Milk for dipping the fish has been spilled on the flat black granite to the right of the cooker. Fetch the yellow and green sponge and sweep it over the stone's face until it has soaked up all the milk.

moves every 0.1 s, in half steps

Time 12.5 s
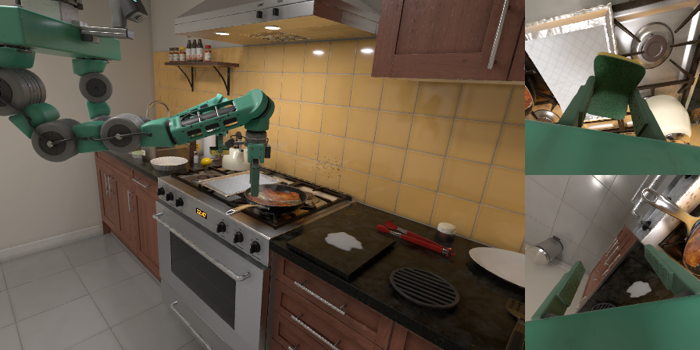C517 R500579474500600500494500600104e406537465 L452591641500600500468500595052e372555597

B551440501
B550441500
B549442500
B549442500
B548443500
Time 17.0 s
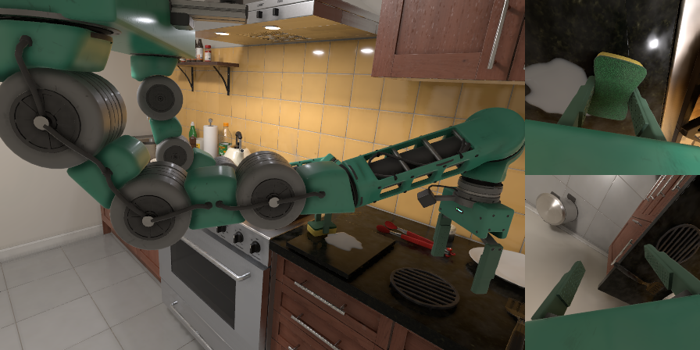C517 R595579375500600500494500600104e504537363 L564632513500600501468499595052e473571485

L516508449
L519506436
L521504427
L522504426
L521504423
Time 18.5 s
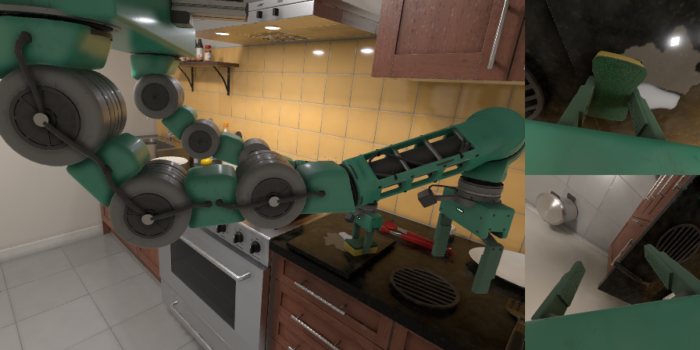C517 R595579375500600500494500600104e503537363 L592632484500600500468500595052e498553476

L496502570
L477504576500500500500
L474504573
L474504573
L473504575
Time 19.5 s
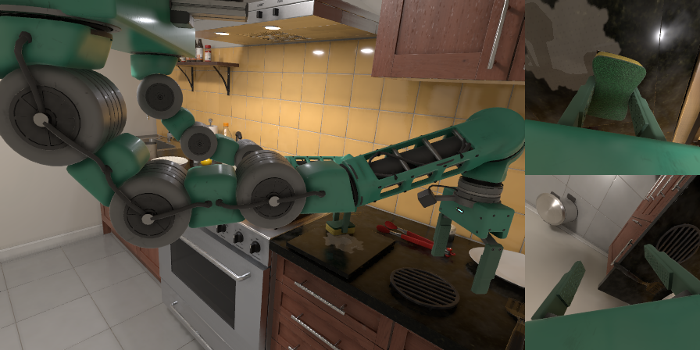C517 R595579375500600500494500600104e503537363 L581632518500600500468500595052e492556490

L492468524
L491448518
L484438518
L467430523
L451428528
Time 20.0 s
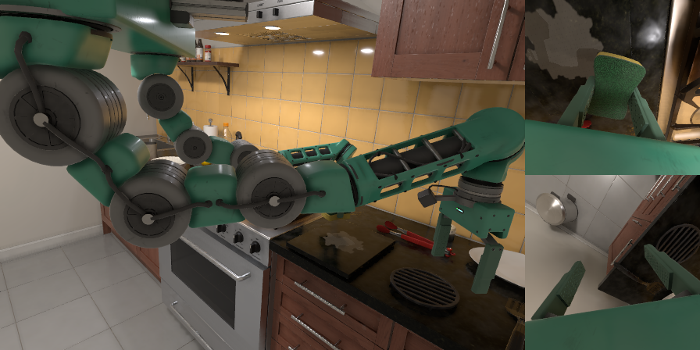C517 R595579375500600500494500600104e503537363 L576617524501600500468500595052e488557491

L432428533
L423428534
L419428536
L422432536
L427436532
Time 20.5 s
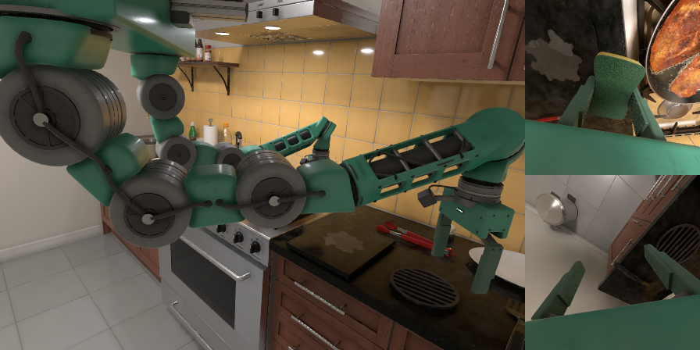C517 R595579375500600500494500600104e504537363 L557600532501600500468500595052e475560492

L435444528
L449454524
L460466519
L477480510
L490492503
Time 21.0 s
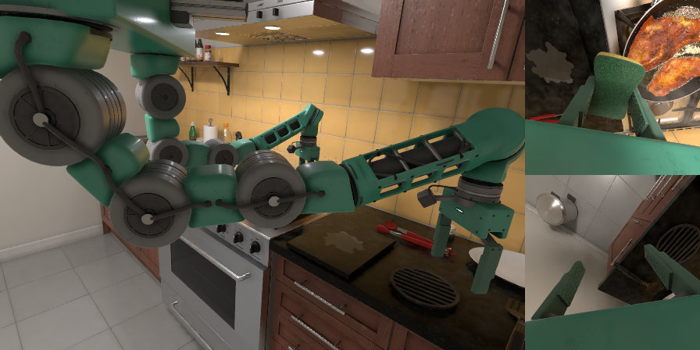C517 R595579375500600500494500600104e503537363 L547591537500600500468500595052e468558493

hold
hold
hold
B499501500
B498503500
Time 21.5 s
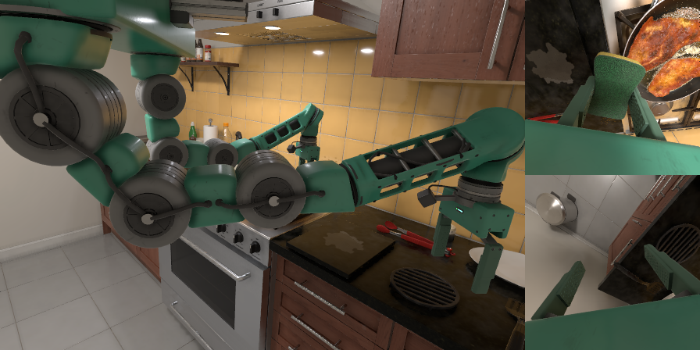C517 R595579375500600500494500600104e503537363 L546591537500600500468500595052e468557493

B495506500
B492509500
L499500502 B490512500
B487515500
B485519500
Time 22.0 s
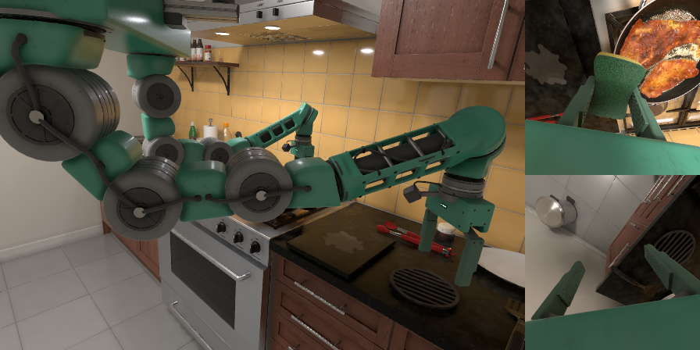C517 R590579381500600500494500600104e499537367 L541590542500600500468500595052e464557498

B482522500
B480525500
B477528500
B474531500
B472533500
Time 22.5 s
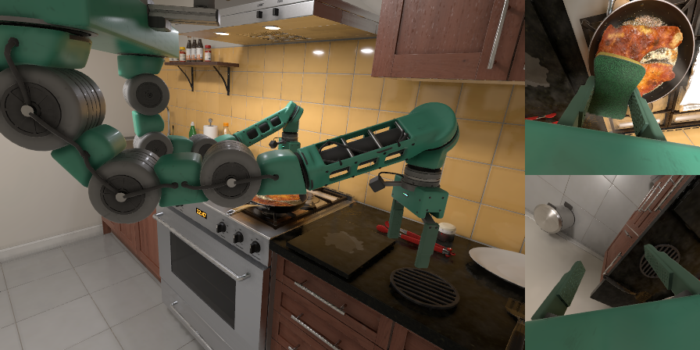C517 R577579394500600500494500600104e487537380 L529591556500600500468500595052e452557510

B470536500
B468538500
B466541500
B465543500
B463546500
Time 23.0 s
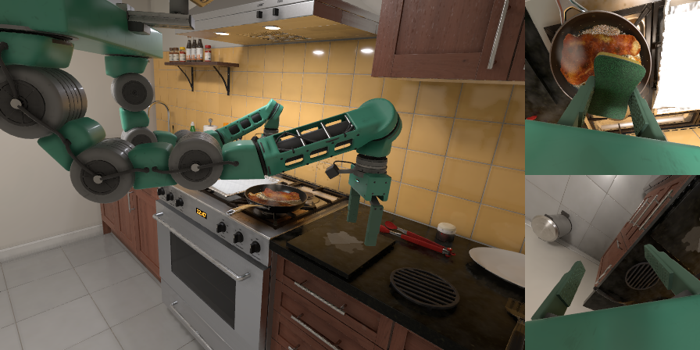C517 R559579414500600500494500600104e469537399 L511591575500600500468500595052e434557529

B460548500
B458549500
B457551500
B456553500
B455555500
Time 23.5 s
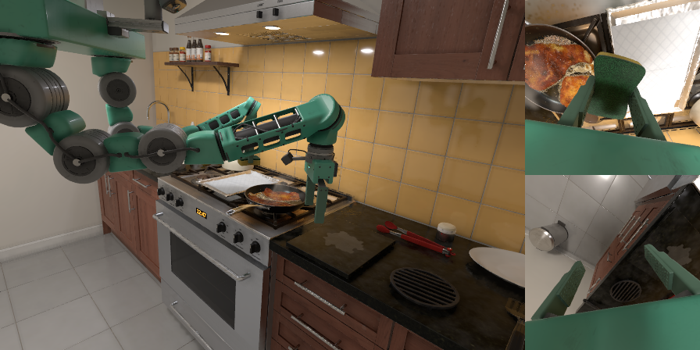C517 R535579439500600500494500600104e446537424 L487590600500600500468500595052e411557554

B454556500
B453558500
B451559500
B451559500
B450560500
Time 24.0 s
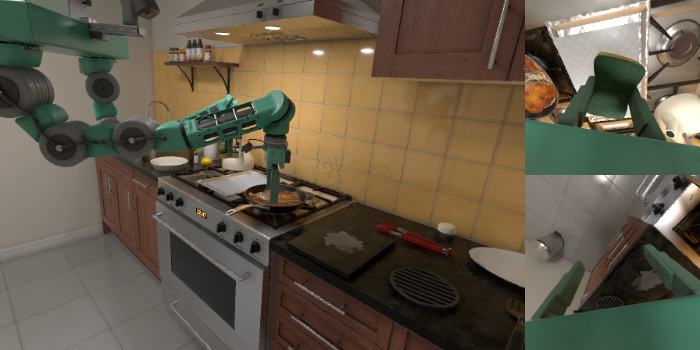C517 R508579468500600500494500600104e420537452 L460591629500600500468500595052e385557582

B450561500
B449561500
B449561500
B449561500
B450562500
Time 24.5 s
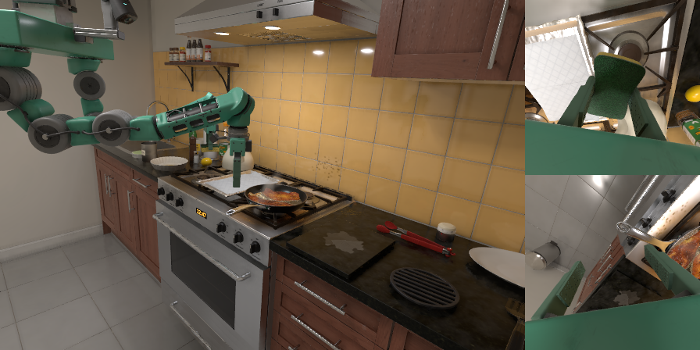C517 R480579498500600500494500600104e392537482 L432591659500600500468500595052e357557612

B450562500
B449562499
B449560500
B450559500
B452558500
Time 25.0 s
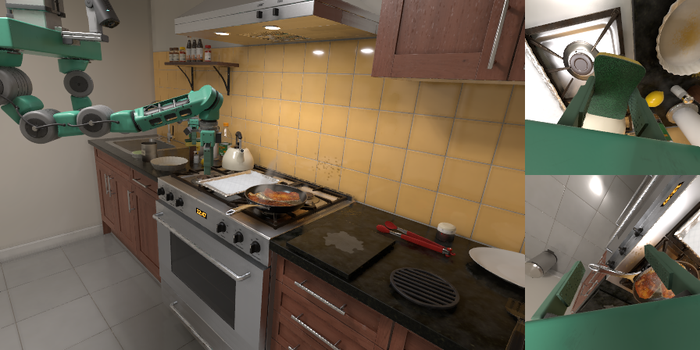C517 R453579527500600500494500600104e364537512 L404591689500600500468500595052e329557642

B452559500
B452558500
B453555500
B455553500
B456552500
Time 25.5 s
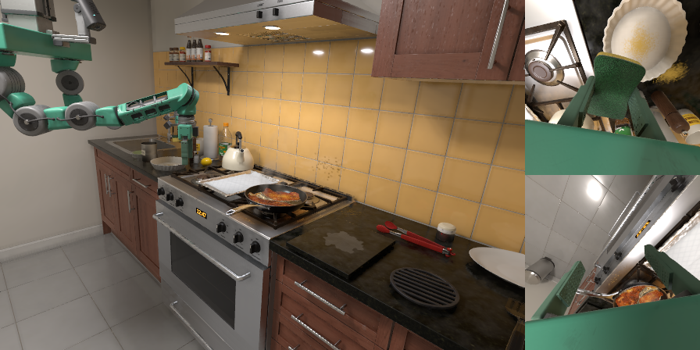C517 R427579555500600500494500600104e338537540 L378591716500600500468500595052e303557670

B458550500
B459549500
B460547500
B463544500
B465542500
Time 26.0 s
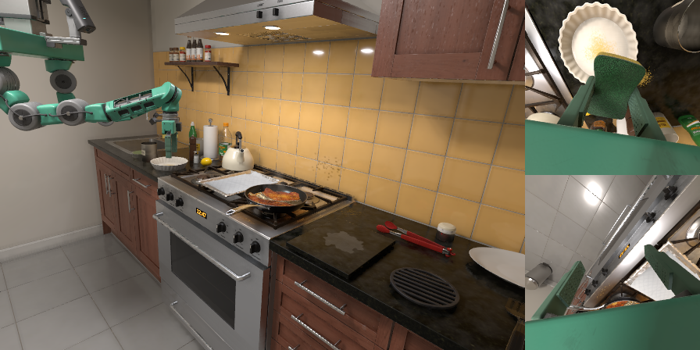C517 R405579578500600500494500600104e315537563 L357591739500600500468500595052e280557693

B467539500
B469537500
B471534500
B473531500
B475529500
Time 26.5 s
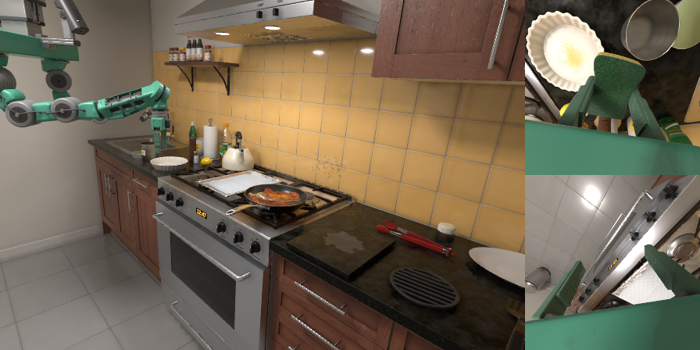C517 R389579595500600500494500600104e299537581 L340591756500600500468500595052e264557711

B478526500
B481523500
B483520500
B486517500
B488514500
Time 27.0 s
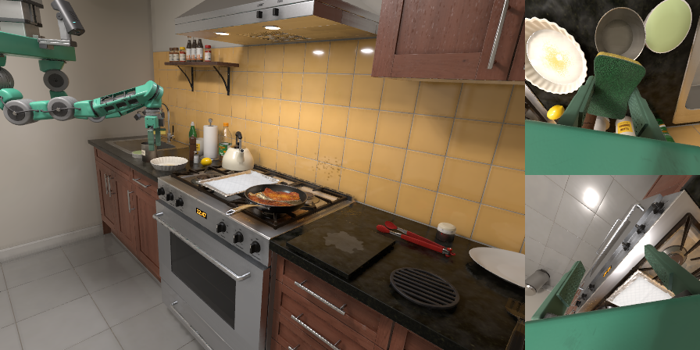C517 R379579605500600500494500600104e288537592 L331591767500600500468500595052e253557722

B491511500
B494507500
B496504500
hold
hold
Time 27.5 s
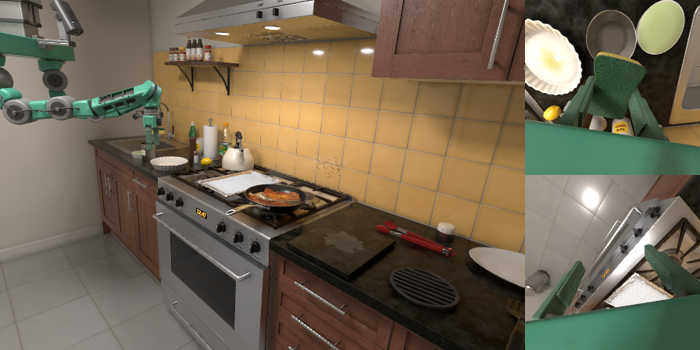C517 R376579608500600500494500600104e285537595 L328591769500600500468500595052e250557725

hold
hold
hold
L498510536500494500500
L495522575500490500500
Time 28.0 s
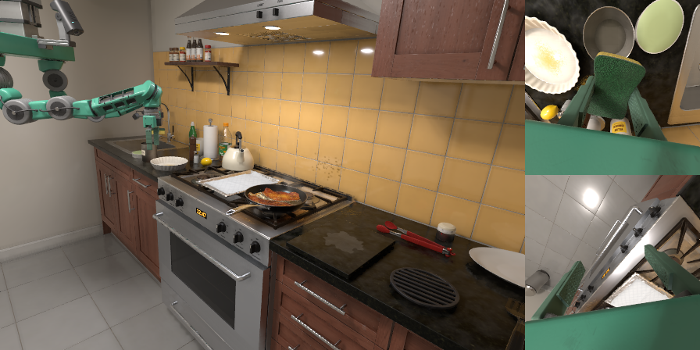C517 R376579607500600500494500600104e285537595 L328592773500600500466500594052e250557726

L491532604500486500500
L491532609500484500500
L491536609500482500500
L492538612501482498500
L492552605501484498500
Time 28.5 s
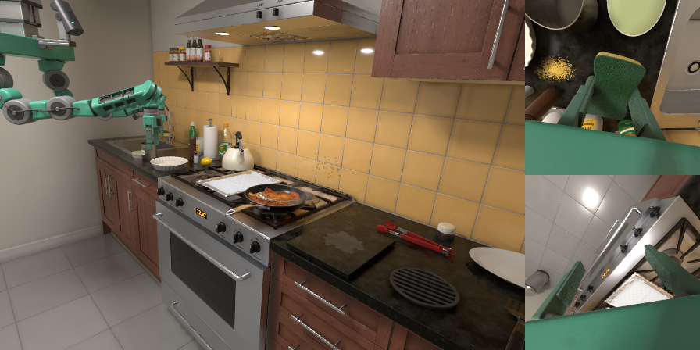C517 R376579608500600500494500600104e285537595 L326601801500600500453500588052e255556739

L492568592501484498500
L494590566501486498500
L497602543501490498500
L498604519501494498500
L501590506
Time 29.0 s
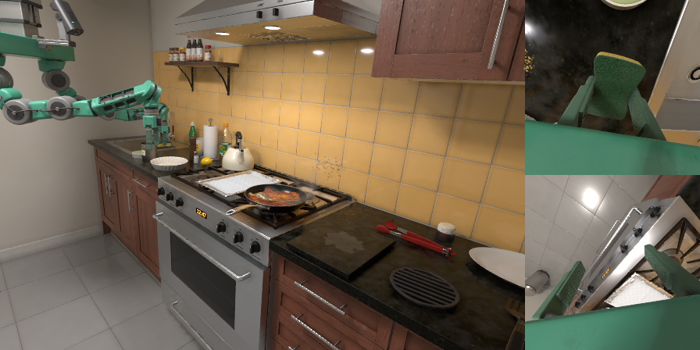C517 R376579608500600500494500600104e285537595 L324624813500600500445500584052e257557748

L502574501
L503556500
L502540501
L500532500
L498522499
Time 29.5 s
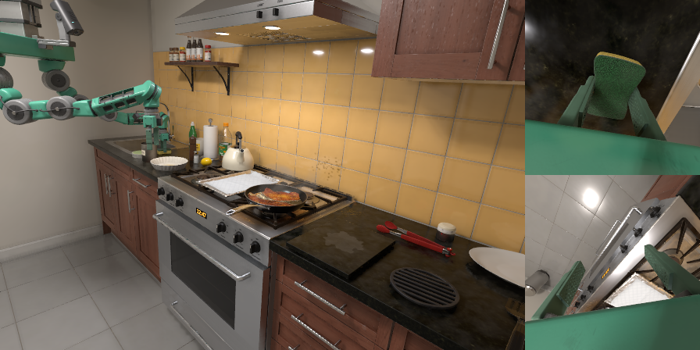C517 R376579608500600500494500600104e285537595 L324636813500600500445500584052e257559748

L500508500
hold
hold
hold
L500500500500500500531
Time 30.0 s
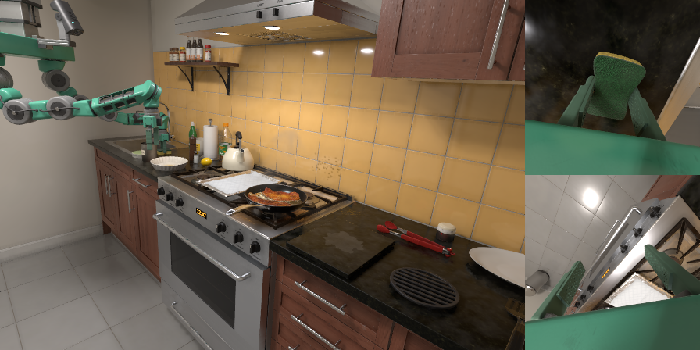C517 R376579608500600500494500600104e285537595 L325636813500600500445500584052e257559748

hold
hold
hold
hold
hold
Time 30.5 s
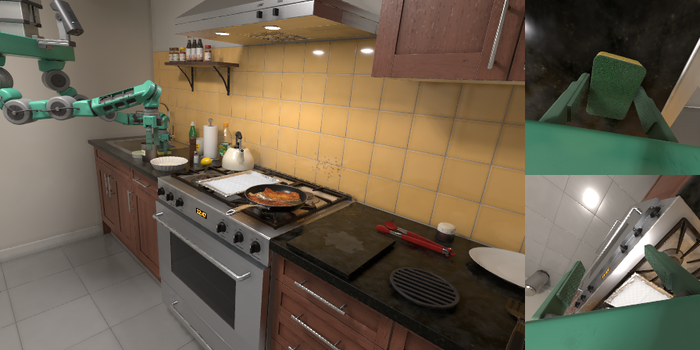C517 R376579608500600500494500600104e285537595 L325637813500600500445500584078e257559748

hold
hold
L500484500
L500456500
L498428499
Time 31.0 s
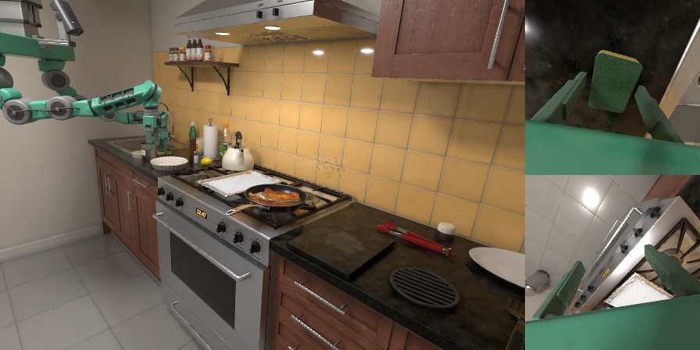C517 R376579608500600500494500600104e285537595 L325631813501600500445500584083e257559748

L492410494
L479404484
L467414477
L460430474
L461446475
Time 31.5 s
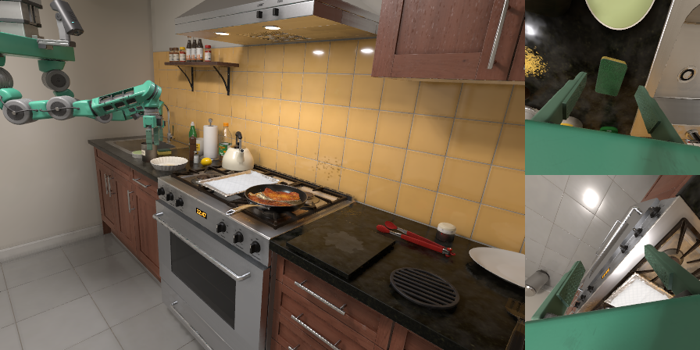C517 R376579608500600500494500600104e285537595 L318610809501600501445500583083e252561743

L472464481
hold
L497496498
hold
hold
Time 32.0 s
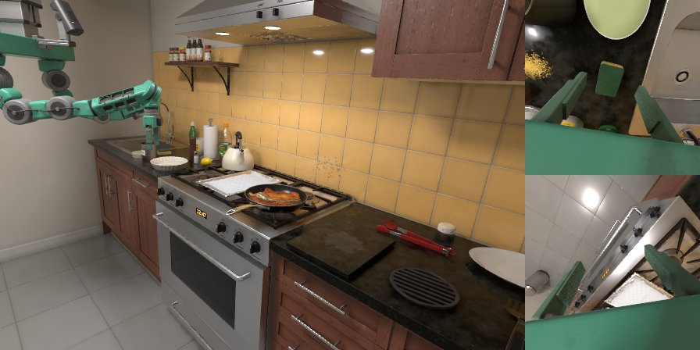C517 R376579608500600500494500600104e285537595 L315606807501600500445500584083e249562741

hold
hold
hold
hold
hold
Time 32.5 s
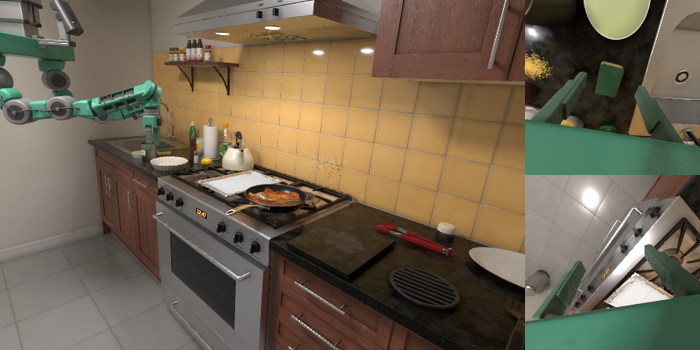C517 R376579608500600500494500600104e285537595 L315606807500600500445500584083e249562741

hold
hold
hold
hold
hold
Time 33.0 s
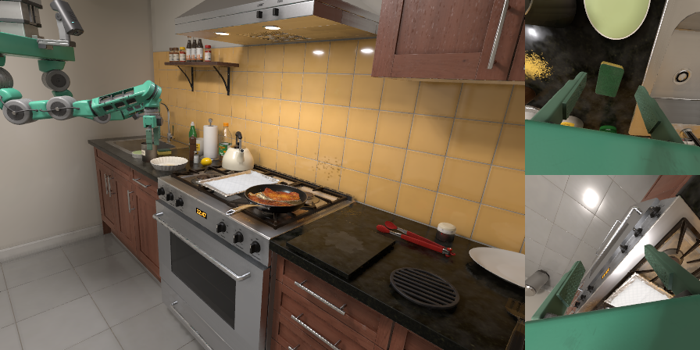C517 R376579608500600500494500600104e285537595 L315606807500600500445500584083e249562741

hold
hold
hold
hold
hold
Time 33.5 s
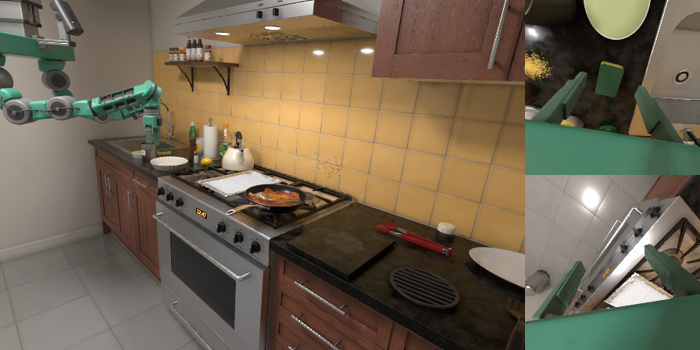C517 R376579608500600500494500600104e285537595 L315606807500600500445500584083e249562741

done
